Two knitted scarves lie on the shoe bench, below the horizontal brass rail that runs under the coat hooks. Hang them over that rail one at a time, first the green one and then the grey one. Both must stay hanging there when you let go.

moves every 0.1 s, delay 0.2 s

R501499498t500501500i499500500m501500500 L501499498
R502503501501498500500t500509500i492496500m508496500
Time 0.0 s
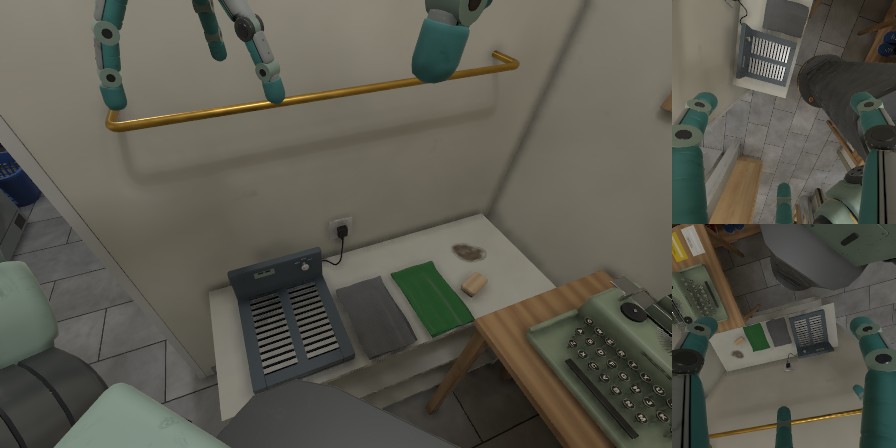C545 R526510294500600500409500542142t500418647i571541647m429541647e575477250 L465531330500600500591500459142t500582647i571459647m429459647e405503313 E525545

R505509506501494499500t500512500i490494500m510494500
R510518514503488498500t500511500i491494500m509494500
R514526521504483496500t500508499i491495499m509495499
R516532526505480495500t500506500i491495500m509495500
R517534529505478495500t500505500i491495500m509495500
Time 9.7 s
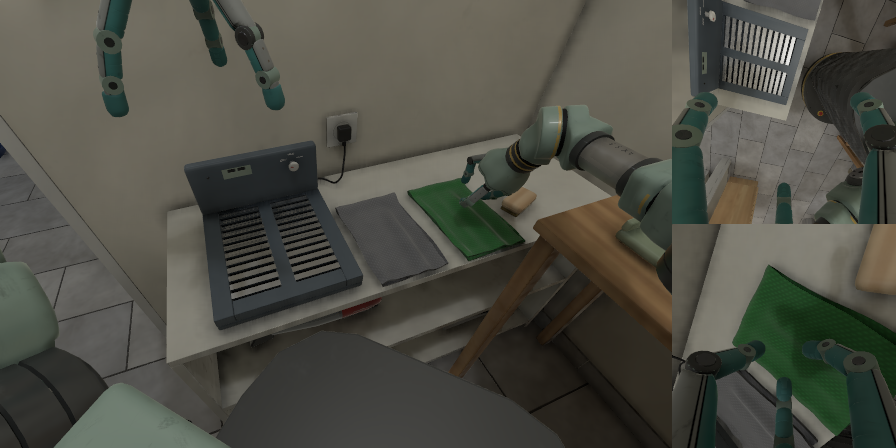C545 R576615388483587545531548418045t500469647i526515647m474515647e590557290 L465532330500600500591500459142t500582647i571459647m429459647e405505313 E525545

R500509498e497514501 L500510498e502512501
R500505498 L500506498e502508502
Le502504502
hold
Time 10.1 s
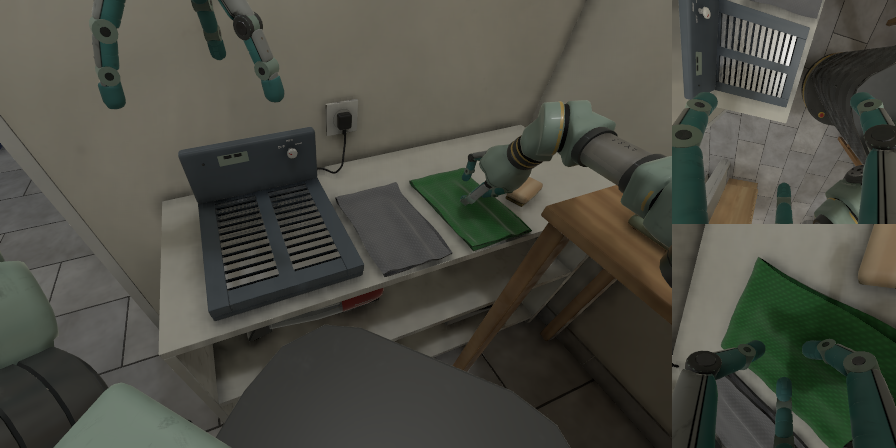C545 R576614388483587545531548418045t500469647i526515647m474515647e590555290 L465530330500600500591500459142t500582647i571459647m429459647e405503313 E525545

L501500499
hold
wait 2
R500501498
R499502499
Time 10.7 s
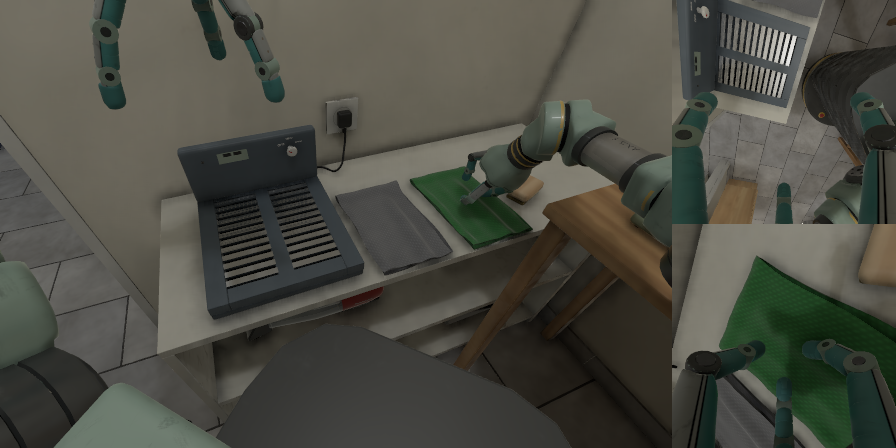C545 R576614388483587545531548418045t500469647i526515647m474515647e590555290 L465530330500600500591500459142t500582647i571459647m429459647e405503313 E525545

R499504500
R498505501
R498506500
R498506500
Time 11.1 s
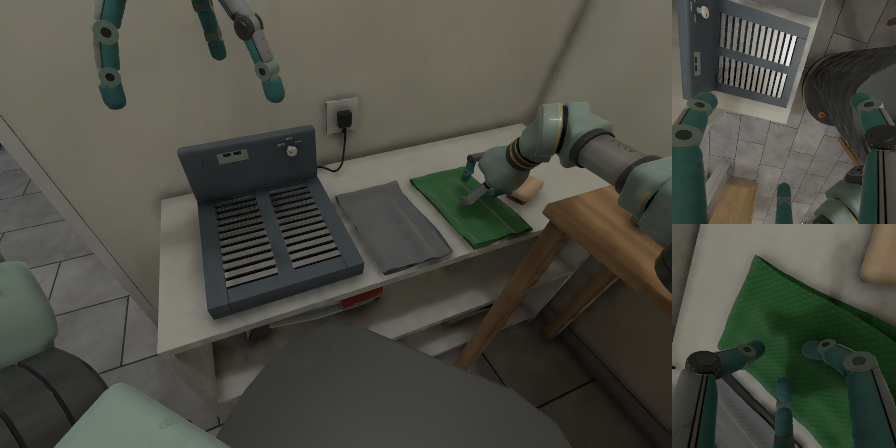C545 R576615388483588545531548418045t500469647i526515647m474515647e589556291 L465530330500600500591500459142t500582647i571459647m429459647e405503313 E525545

R499506500
R499506499
R500506499
R500505498
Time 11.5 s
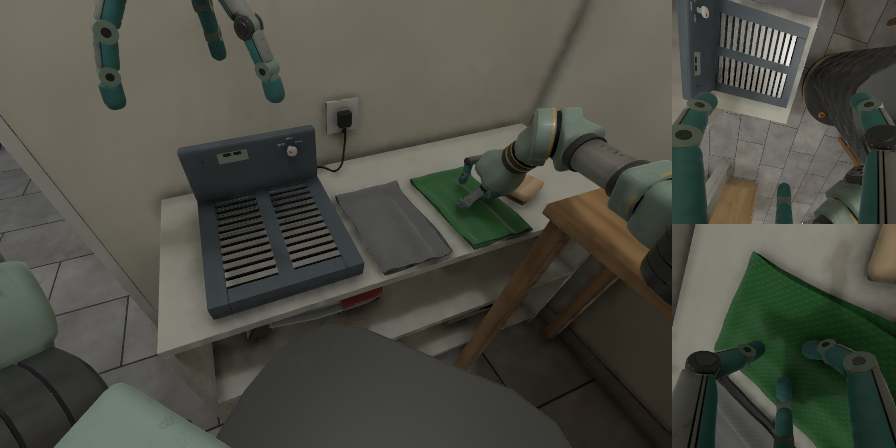C545 R575617389483587545531548418045t500469647i526515647m474515647e587558292 L465530330500600500591500459142t500582647i571459647m429459647e405503313 E525545

R500505498
R500505498
R500506498
R500506498i501500500m499500500
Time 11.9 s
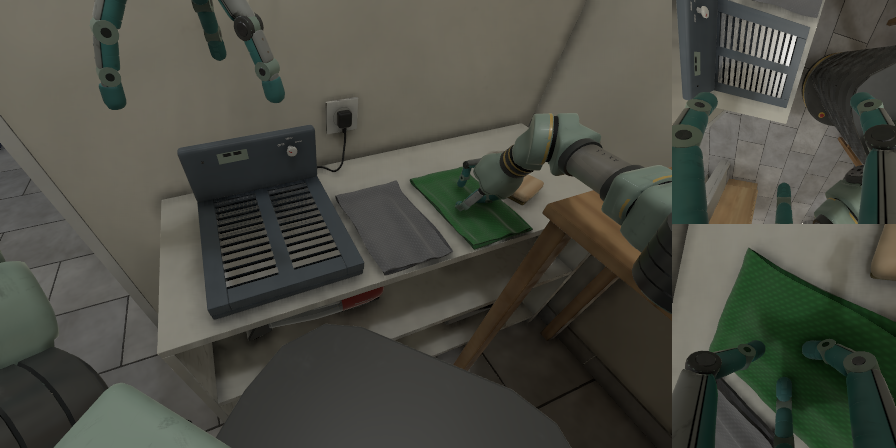C545 R575620389483587545531548418045t500469647i526515647m474515647e586559292 L465531330500600500591500459142t500582647i571459647m429459647e405503313 E525545

R500498498
hold
Ri501502501m499502501
Ri501502501
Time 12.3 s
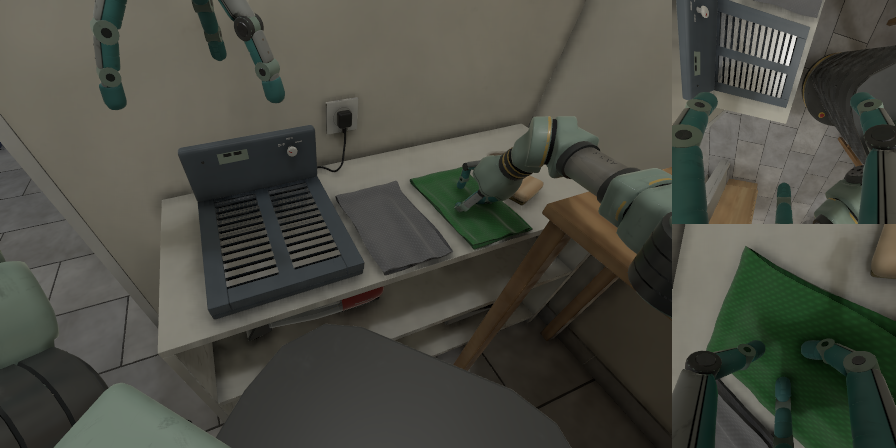C545 R575620389483587545531548418044t500469647i526515646m474514646e586560292 L465531330500600500591500459142t500582647i571459647m429459647e405503313 E525545

Rm499502501
Ri502501501
R500500497
R500500495499500499500
R500500492497500499500i501501500
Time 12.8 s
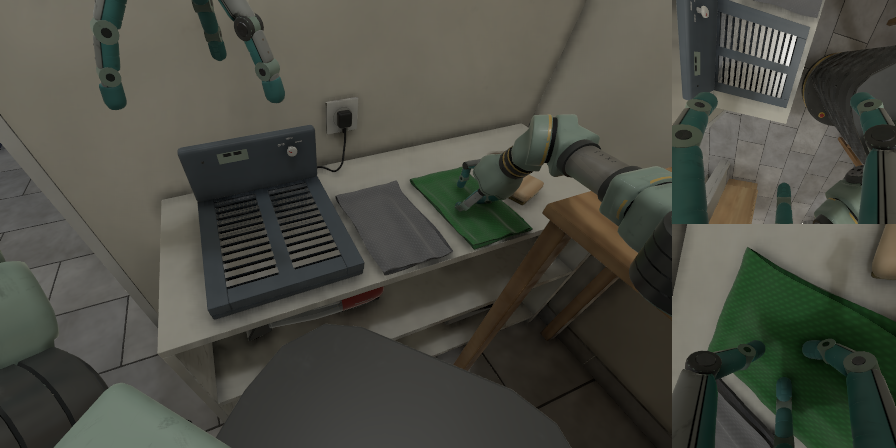C545 R575620389483587545531548418045t500469647i527515647m474515647e586560292 L465531330500600500591500459142t500582647i571459647m429459647e405503313 E525545

R500500487494500498500m498502500
R499500483491500497500
R499500479488500496500
R499500477487500495500
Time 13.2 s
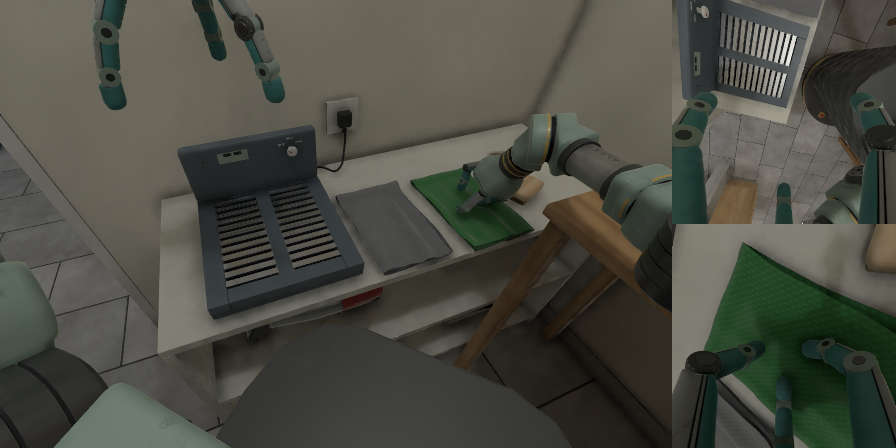C545 R575620386485590540532543415045t500469647i527515647m474515646e586558292 L465531330500600500591500459142t500582647i571459647m429459647e405503313 E525545

R499500476486500495500
R500500475486500494500i501503501
R500501475485500494500
R499501475485500494500m498502501
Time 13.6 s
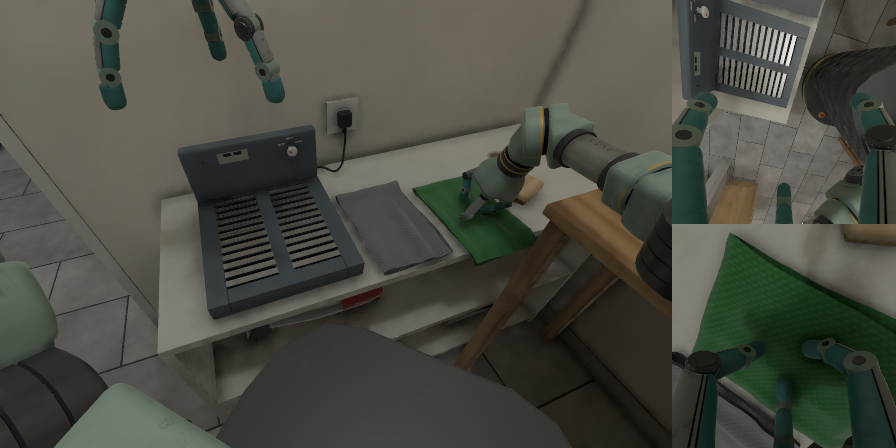C545 R575621378491596525534527410045t500469647i527515646m473515646e584555293 L465531330500600500591500459142t500582647i571459647m429459647e405503313 E525545

R499501476486500495500i501502500
R499501477487500496500
R500501480489500496500m498502501
R499501484491500497500
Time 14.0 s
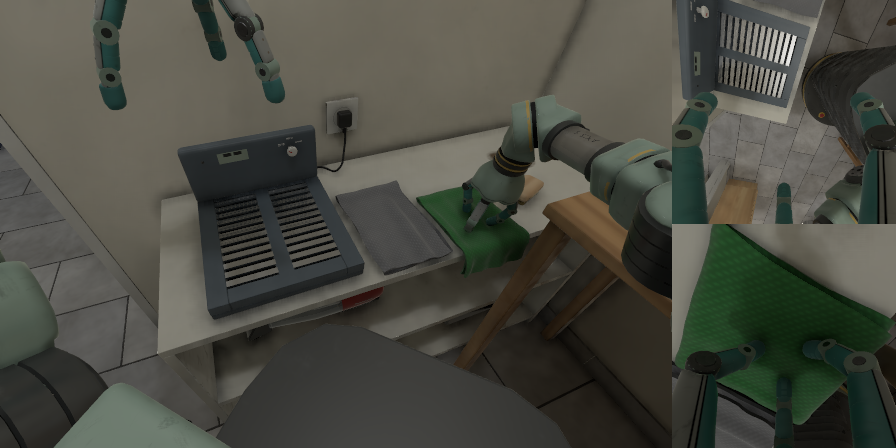C545 R575621370497600509535509407046t500469647i527516646m473516646e579553295 L465531330500600500591500459142t500582647i571459647m429459647e405503313 E525545

R499500489494500498500
hold
hold
hold
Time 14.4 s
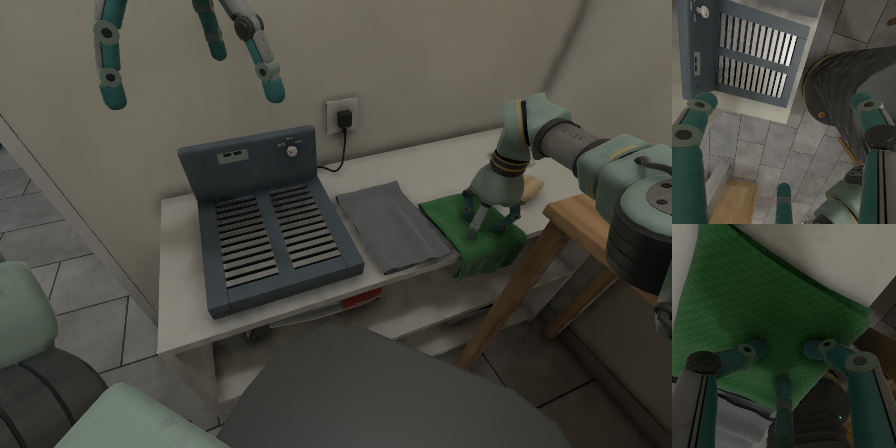C545 R575621366500600500535500406046t500469647i527516646m473516647e576553296 L465531330500600500591500459142t500582647i571459647m429459647e405503313 E525545

R500500497m498501501
Rt500500499i501500501
hold
hold
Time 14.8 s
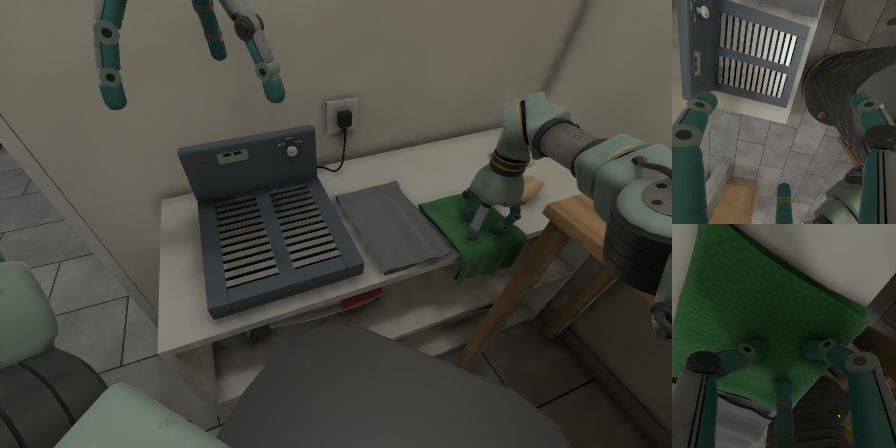C545 R575621366500600500535500406046t500469647i527516646m473516647e576553296 L465531330500600500591500459142t500582647i571459647m429459647e405503313 E525545

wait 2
Rt500500501
Rt500503501i496497500m504497500
R500501497t500504501m505497500
Rt500505500i495497500
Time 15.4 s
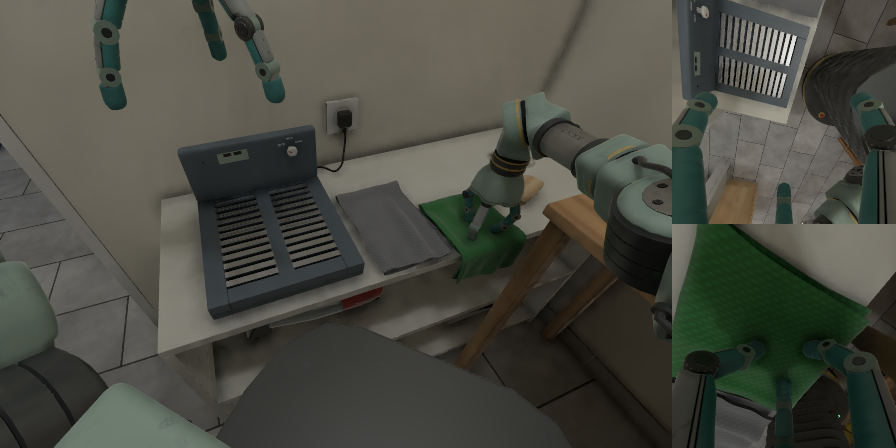C545 R575621366500600500535500406045t500469647i526516647m473515647e576553296 L465531330500600500591500459142t500582647i571459647m429459647e405503313 E525545

Rt500506500i495497500m505497500
R500498498t500506500i495497500m505497500
R500493497t500506500i495497500m505497500
R500486496t500506500i495497500m505497500
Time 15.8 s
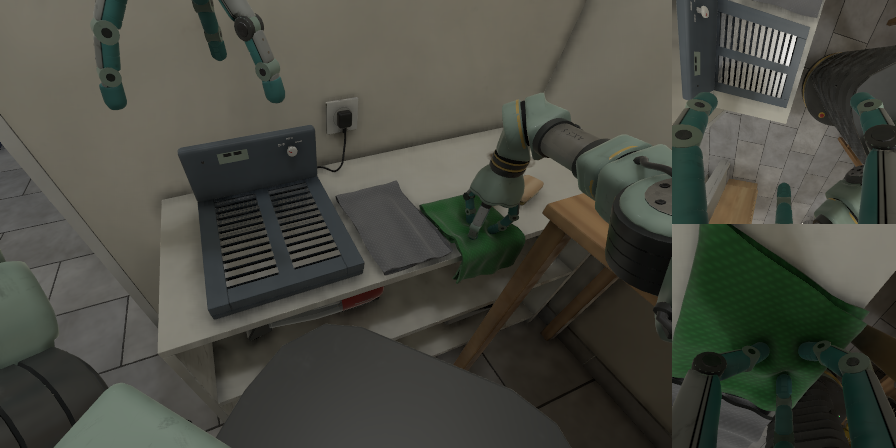C545 R575621366500600500535500406033t500476647i521512647m478512647e576553296 L465531330500600500591500459142t500582647i571459647m429459647e405503313 E525545

R500478496t500506499i494497499m506497499
R500475496t500506499i494497499m506497499
R500477496500500500500t500506500i495497500m505497500
R500484496i496497500m504497500
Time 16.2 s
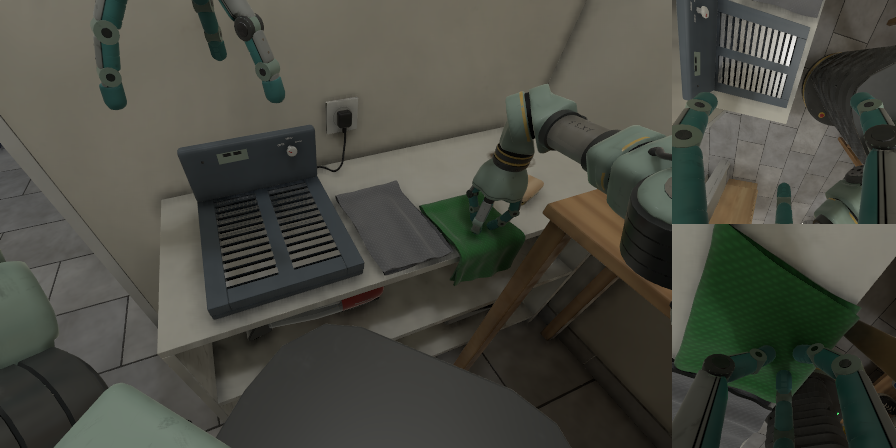C545 R575616365500600500535500406019t500483646i515509647m485509647e578549295 L465531330500600500591500459142t500582647i571459647m429459647e405503313 E525545

Rt500504500i496497500m504497500
R500496497t500505500i495497500m505497500
Rt500505500i495497500m505498500
Rt500505500i495497500m505498500
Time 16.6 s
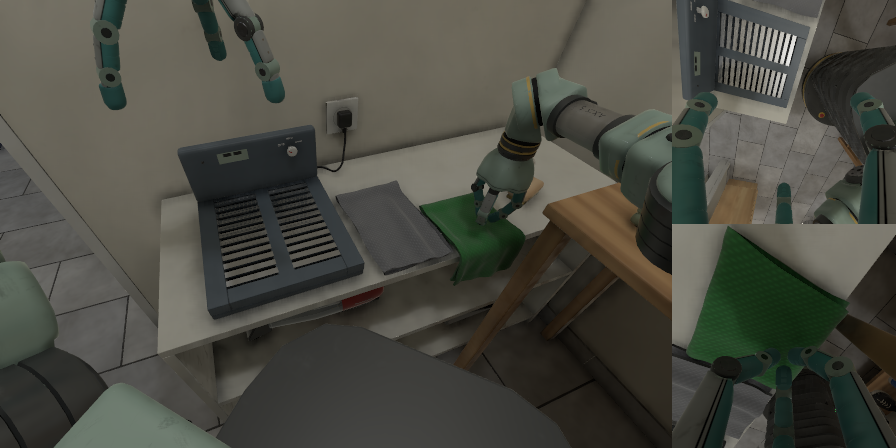C545 R575612365500600500535500406007t500488647i510506647m489506647e579546295 L465531330500600500591500459142t500582647i571459647m429459647e405503313 E525545

Rt500505500i495497500m505497500
Rt500506497i492496496m507495496
Rt500509495i489494493m511494493
Rt500505497i493496496m506496496
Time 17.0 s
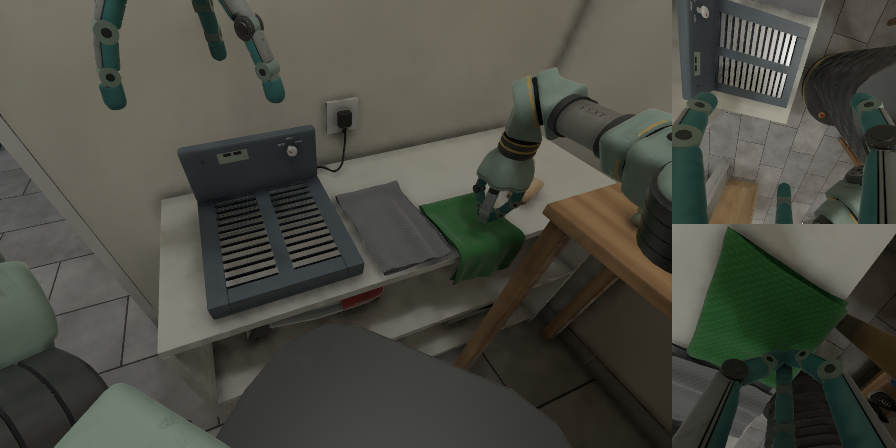C545 R575612365500600500535500406000t500493647i506504647m494504647e579546295 L465531330500600500591500459142t500582647i571459647m429459647e405503313 E525545

Rt500505498
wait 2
Rt500502499i497498498m503498498
R500499497t500490500i507505500m492505500
R500500497t500479500i518511500m482510500
R500501497t500482500i520512500m481511500
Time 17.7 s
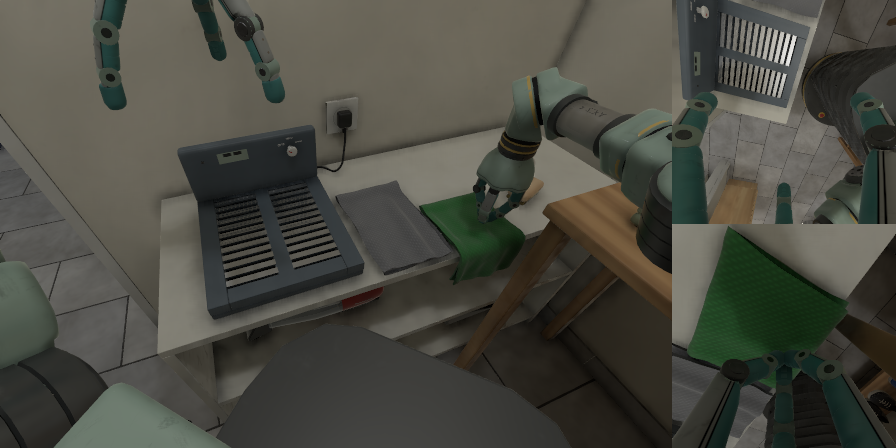C545 R575612365500600500535500406000t500492647i507504647m493504647e579546295 L465531330500600500591500459142t500582647i571459647m429459647e405503313 E525545

R501501497t500485500i515508500
R501501497
R501502497
R500502497
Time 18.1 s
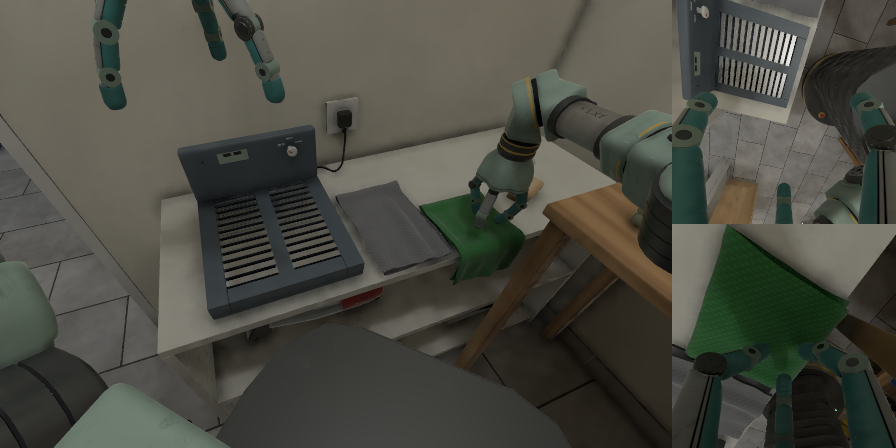C545 R575613365500600500535500406041t500472647i525515647m475514647e580546294 L465531330500600500591500459142t500582647i571459647m429459647e405503313 E525545

R500504497
R500504497
R501506497
R501506497
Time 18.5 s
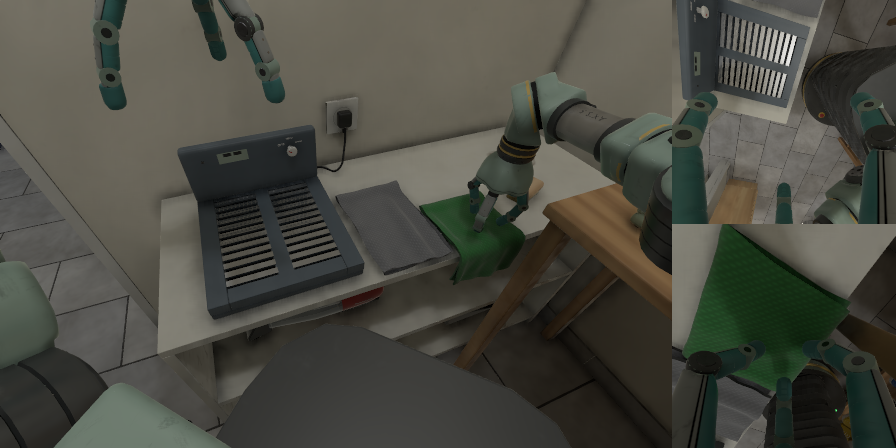C545 R575614365500600500535500406045t500469647i527515647m474515647e580547294 L465531330500600500591500459142t500582647i571459647m429459647e405503313 E525545

R501506497
R500506497
R500505497
R500506498
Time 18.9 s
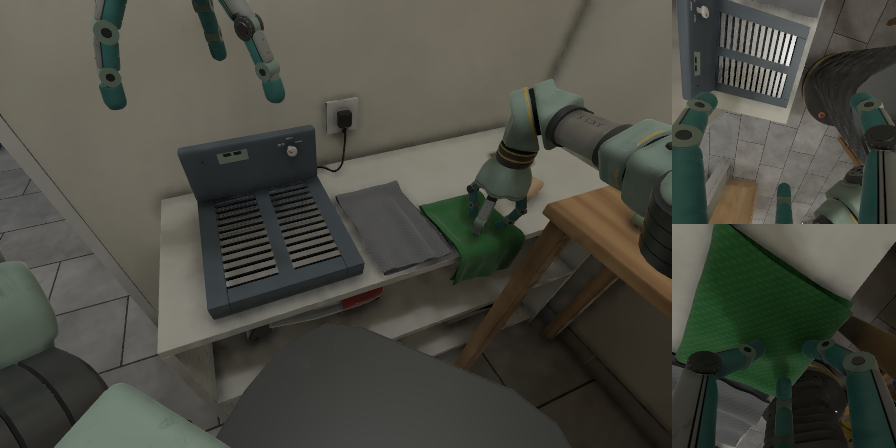C545 R575617364500600500535500406045t500469647i527515647m474515647e581549294 L465531330500600500591500459142t500582647i571459647m429459647e405503313 E525545

R500505498
R500506498
R500505498
R501506498
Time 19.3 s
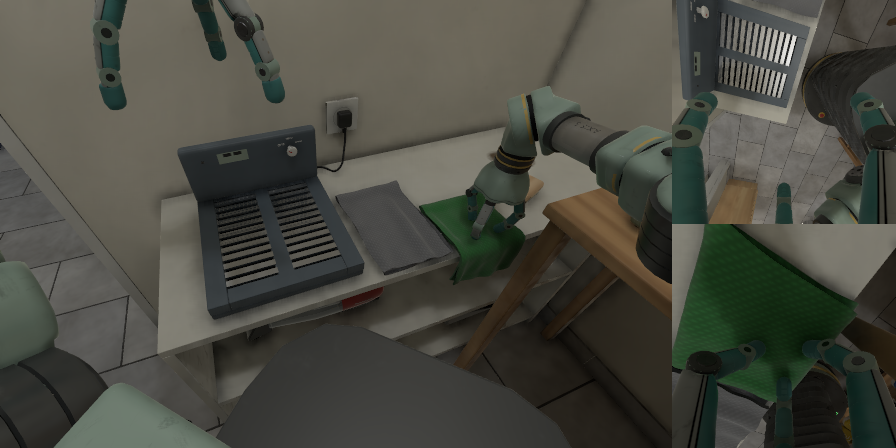C545 R575619364500600500535500406045t500469647i527515647m474515647e581550294 L465531330500600500591500459142t500582647i571459647m429459647e405503313 E525545

R500506498
R500506498
R500506498
R500498498
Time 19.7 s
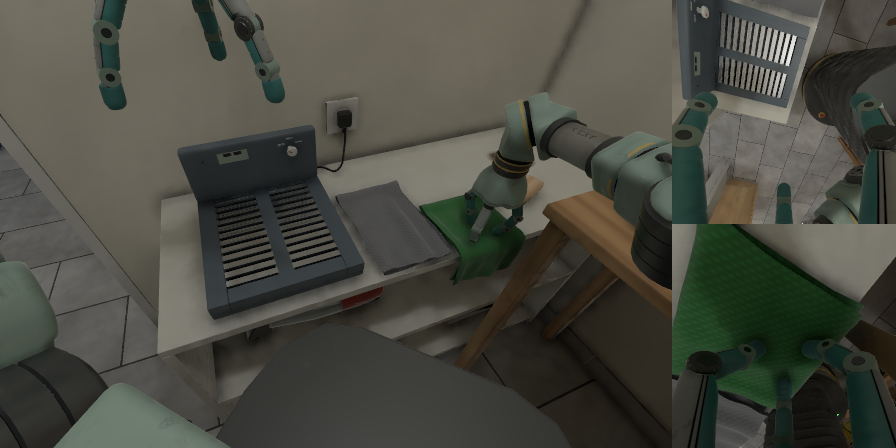C545 R575621364500600500535500406045t500469647i527515647m473515647e580551294 L465531330500600500591500459142t500582647i571459647m429459647e405503313 E525545

hold
Rt500499500
hold
Rt500499499m499500500
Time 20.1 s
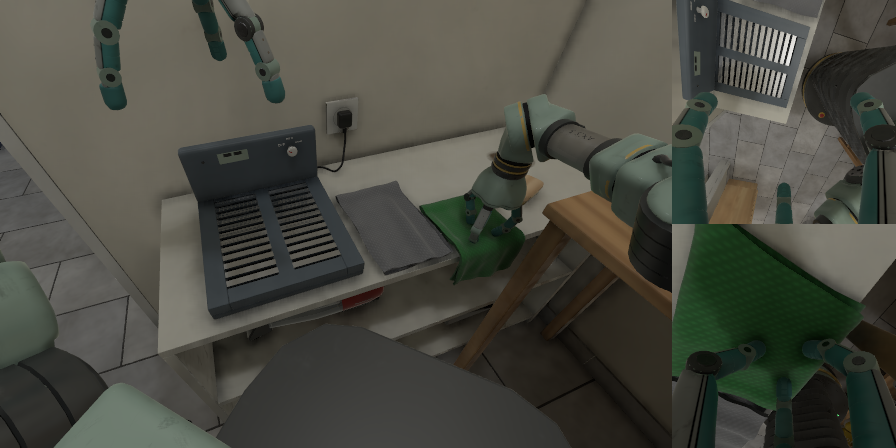C545 R575621364500600500535500406045t500469647i527515647m473516647e580551294 L465531330500600500591500459142t500582647i571459647m429459647e405503313 E525545

Ri501500499
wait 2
R500500498t500503500i497498500m504498500
Rt500503501
Rt500503501
Rt500504500i497498500m504497500
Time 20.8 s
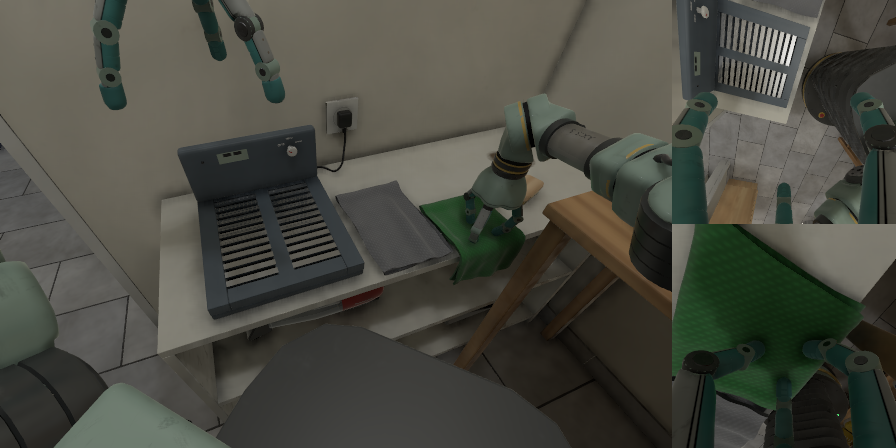C545 R575621364500600500535500406043t500470646i526515646m474515647e580551294 L465531330500600500591500459142t500582647i571459647m429459647e405503313 E525545

Rt500505500i497498500m504497500
Rt500505500i496498500m504497500
Rt500505500m505497500
Rt500505500i496498500m505498500
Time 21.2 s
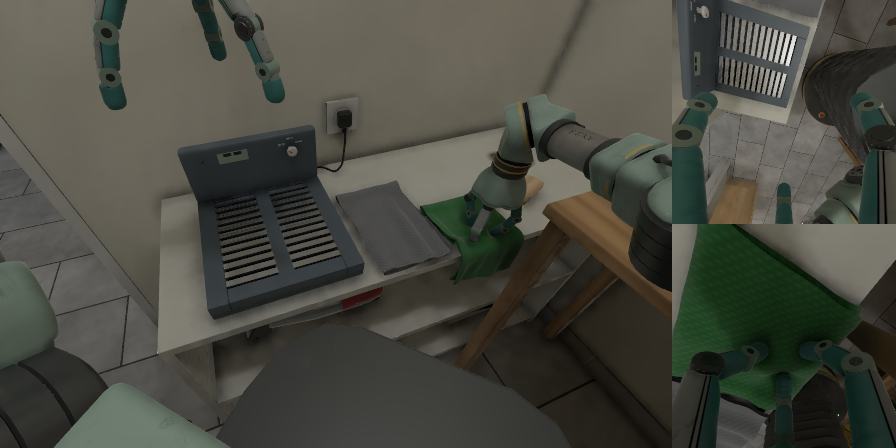C545 R575621364500600500535500406035t500474647i523513646m478512647e580551294 L465531330500600500591500459142t500582647i571459647m429459647e405503313 E525545

Rt500505500i496498500m505497500
Rt500505500m505497500
Rt500506500i496498500m505497500
Rt500506499i496498500m505497499
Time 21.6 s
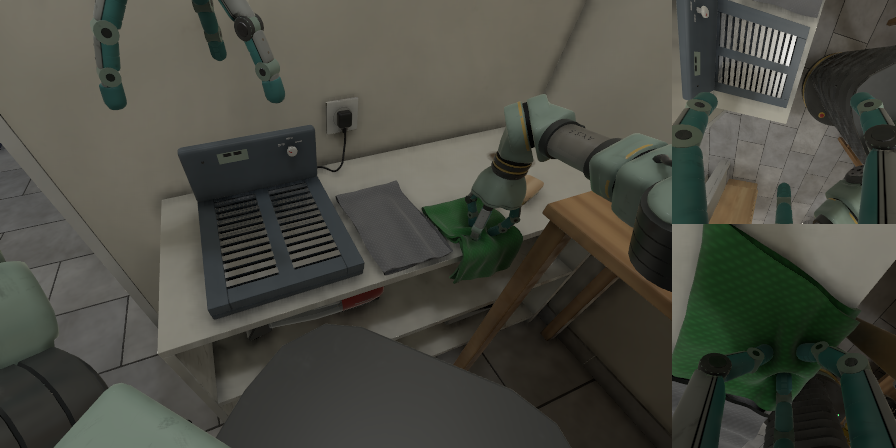C545 R575621364500600500535500406026t500480647i520511646m483510647e580551294 L465531330500600500591500459142t500582647i571459647m429459647e405503313 E525545

Rt500506499i496497500m506497499
Rt500506500i495497500m506497500
Ri495497500m505497500
Rt500506499i494497499m504497499
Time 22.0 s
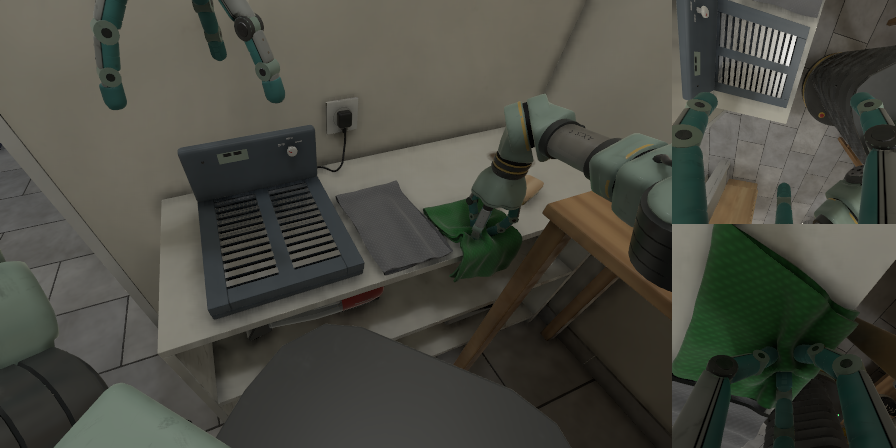C545 R575621364500600500535500406017t500485647i517510647m487508647e580551294 L465531330500600500591500459142t500582647i571459647m429459647e405503313 E525545

Rt500502499i494496499m502498498
Ri493496499
Ri493496499
Rt500504498i496497498m504497498
Rt500515493i483490489m518489490
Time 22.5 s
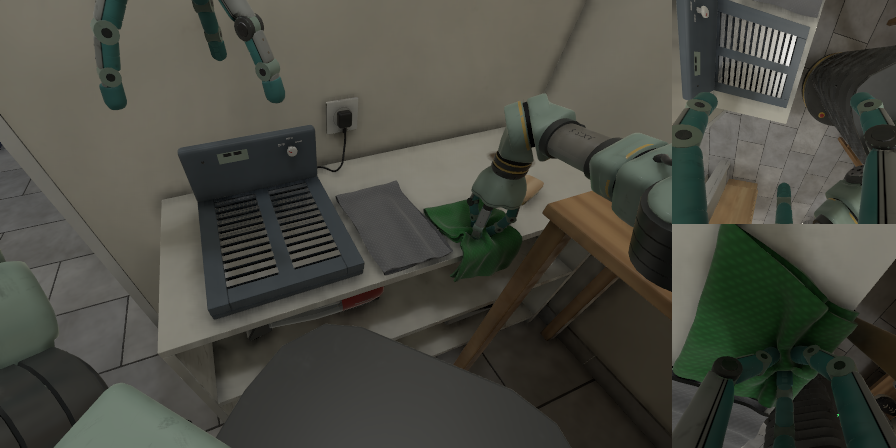C545 R575621364500600500535500406013t500486648i513508648m487508648e580551295 L465531330500600500591500459142t500582647i571459647m429459647e405503313 E525545

Rt500525486i472484478m529483479
Rt500529481i467480471m534480471
Ri468481472
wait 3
R500498498 L501497499
R500494498e498497501 L501494499e501495501
R500490498e498493501 L501489499e501491501
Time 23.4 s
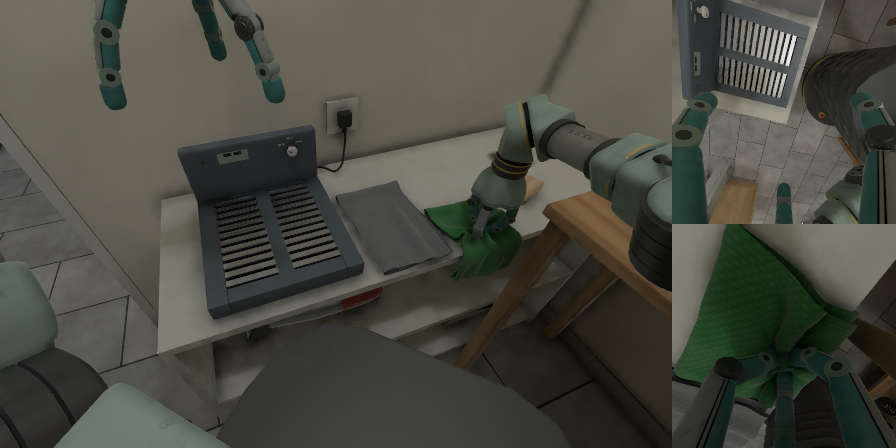C545 R575621364500600500535500406007t500489646i510507646m490507646e580551294 L465530330500600500591500459142t500582647i571459647m429459647e405503313 E525545

R501485498e498488501 L500485498e501486502
R501481498e498485501 L500481498e501483502
R500477498e497481501 L500477498e501479502
R500473498e497477501 L500473499e501476502
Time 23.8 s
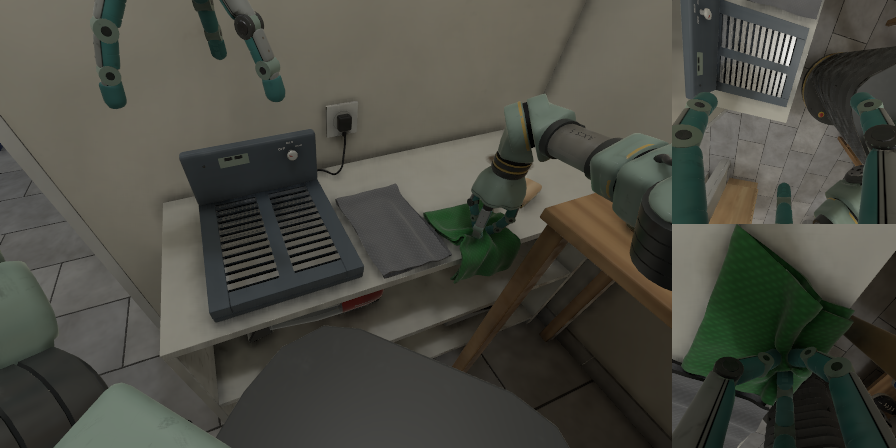C545 R575621364500600500535500406007t500489646i510507646m490507646e581551294 L465530330500600500591500459142t500582647i571459647m429459647e405503313 E525545

R500470497e497474501 L500470499e502472501
R500466498e497472501 L501467498e503470500
R500466498e497472501 L501466498e503469499
R500467498e497473501 L501468498e503470499
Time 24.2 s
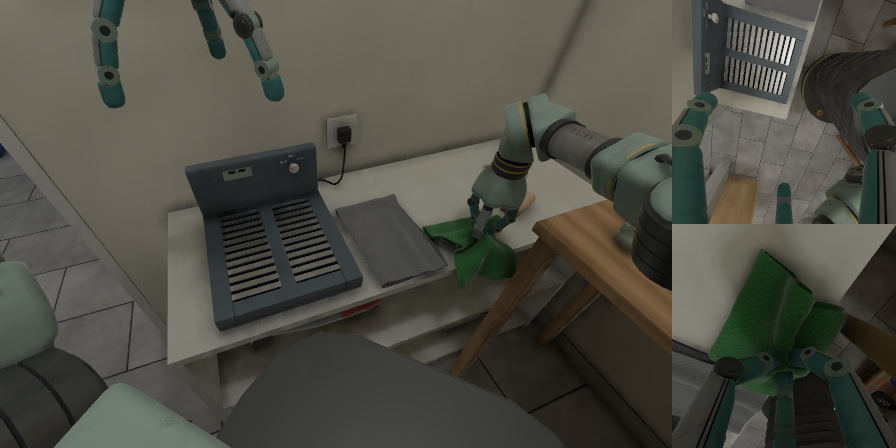C545 R575621364500600500535500406007t500489646i510507646m490507646e581551294 L465530330500600500591500459142t500582647i571459647m429459647e405503313 E525545

R500471497e497475501 L500471499e502473500
R500474497e497478501 L500474499e501476502
R500475498e496478501 L500474499e501476502
R500473498e496478502 L501473498e501475502
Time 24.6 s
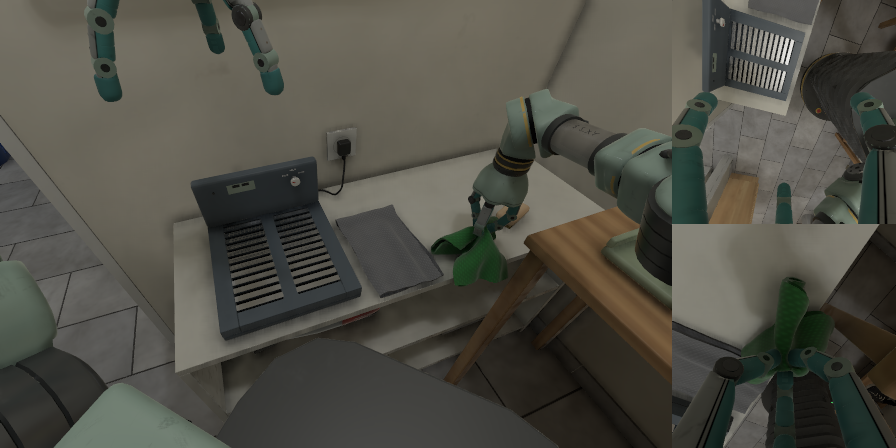C545 R575619364500600500535500406007t500489646i510507646m490507646e581550294 L465529330500600500591500459142t500582647i571459647m429459647e406502312 E525545

R500472498e496476501 L501472498e502474501
R500472498e497477501 L501473498e502475501
R501476497e497479501 L500476498e501477502
R500475498e496479501 L500475498e501476502
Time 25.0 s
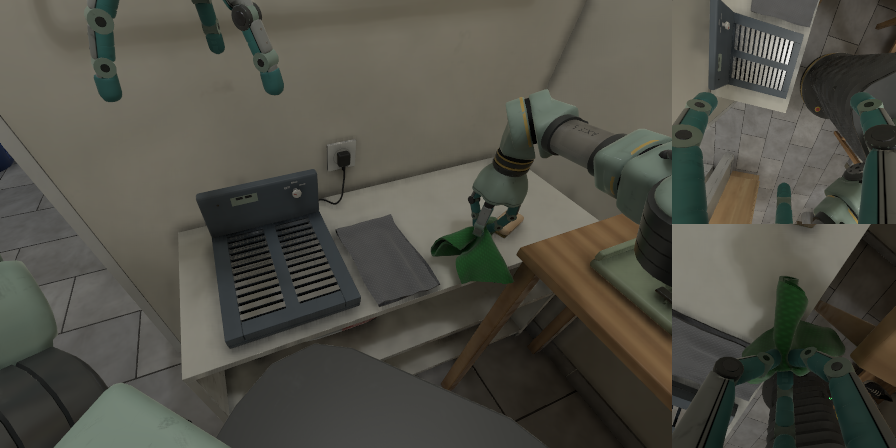C545 R575619364500600500535500406007t500489646i510507646m490507646e581550294 L465528330500600500591500459142t500582647i571459647m429459647e406502312 E525545

R500475498e496478501 L500475499e501476502
R500473498e496478502 L501473499e502475502
R500474497e497478501 L501474498e502476502
R500474497e497478501 L501474498e502476502
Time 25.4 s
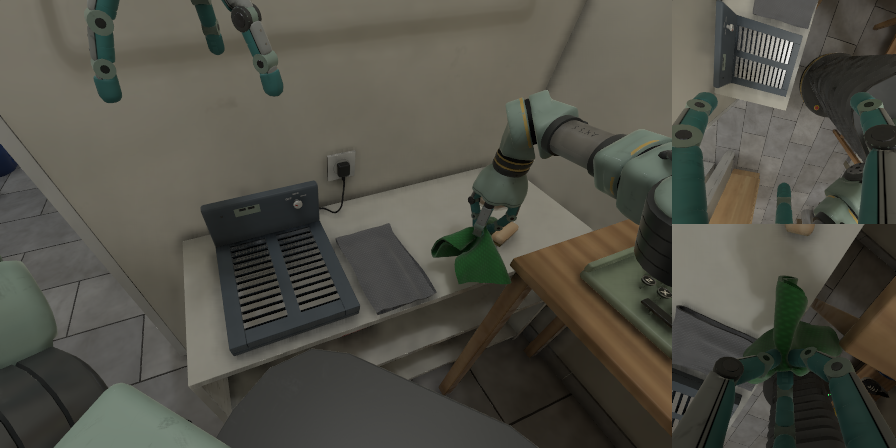C545 R575620364500600500535500406007t500489646i510507646m490507646e581550294 L465529330500600500591500459142t500582647i571459647m429459647e405502312 E525545

R500474497e496478501 L501474498e502476502
R500474498e496478502 L500474498e501476502
R500472498e496477502 L500473498e502474501
R500472497e496477502 L500473498e502474501
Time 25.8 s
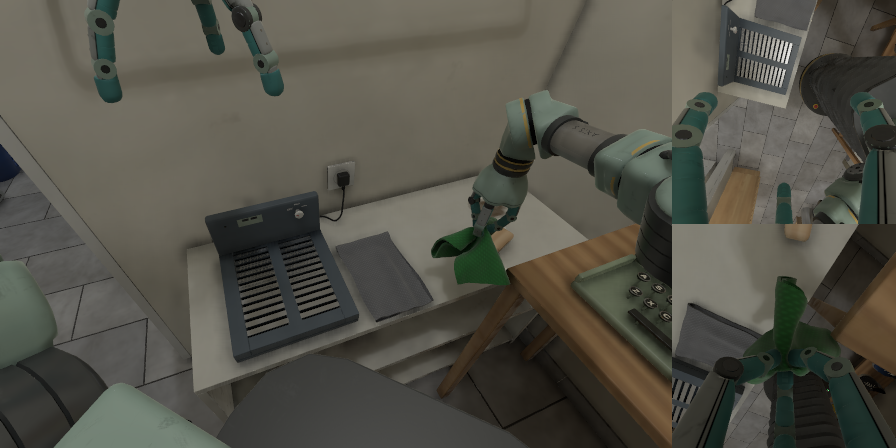C545 R575620364500600500535500406007t500489646i510507646m490507646e581550294 L465529330500600500591500459142t500582647i571459647m429459647e405502312 E525545

R500473497e496477501 L501473499e502474501
R501474497e496478501 L501474499e502475502
R501474498e496478502 L501474498e502475502
R500473498e496478502 L501473498e502475502
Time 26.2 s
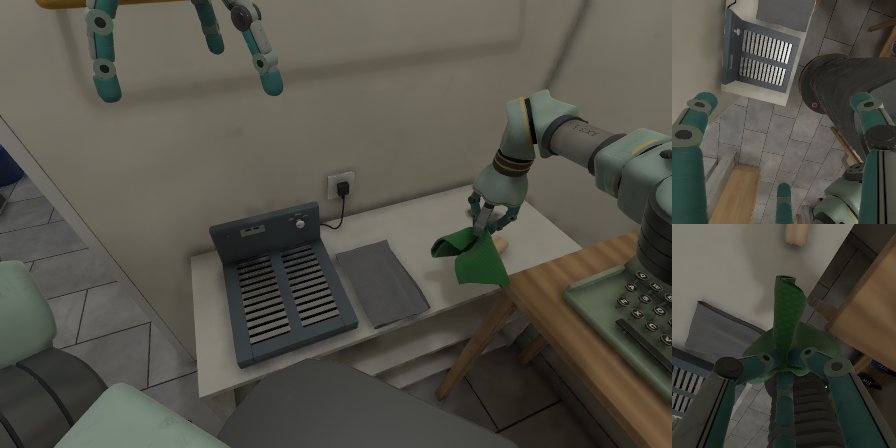C545 R575620364500600500535500406007t500489646i510507646m490507646e581550294 L465529330500600500591500459142t500582647i571459647m429459647e405502312 E525545

R500473497e496478502 L500473498e502475502
R500472497e496477501 L500472498e502474502
R500472497e496476501 L500472498e502474502
R500471497e496476502 L501472498e502473502
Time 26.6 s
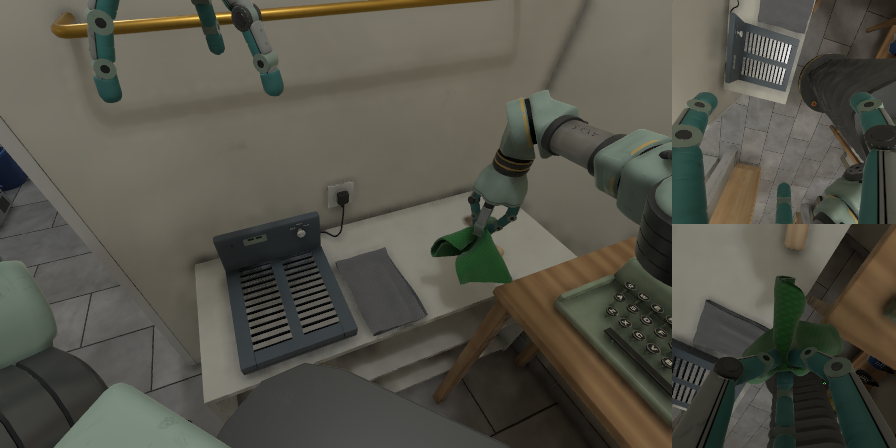C545 R575620364500600500535500406007t500489646i510507646m490507646e581550294 L465529330500600500591500459142t500582647i571459647m429459647e405502312 E525545

R500472497e496476502 L501472498e502473502
R500471497e496475502 L501471498e502473502
R500472497e496476502 L501472498e502473502
R500470497e495475502 L501471498e502473501
